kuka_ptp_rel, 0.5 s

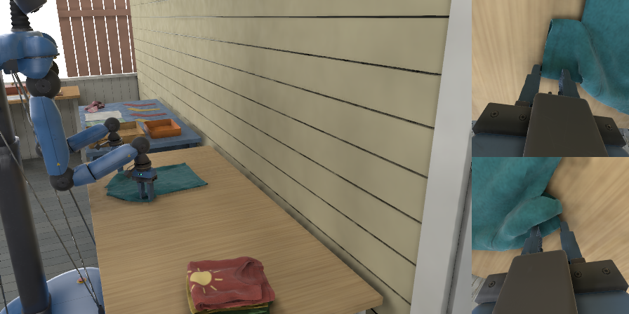R joints 0 -5 117 1 -111 -45, 400 -209 30, 2 2 -100, 71 -70 0, 32. L joints -7 -14 126 0 -109 0, 346 185 31, 5 0 -100, -12 -99 0, 32. Torso joints 667. Base. Camera 141 -1859 753, 36 88 -33, 92 -39 -3

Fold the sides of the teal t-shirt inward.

R: PTP_REL {A1 -0.84, A2 0.08, A3 -1.86, A4 -1.17, A5 0.84, A6 -1.64}
L: PTP_REL {A1 -0.26, A2 0.67, A3 -2.22, A4 0.14, A5 -0.15, A6 0.22}
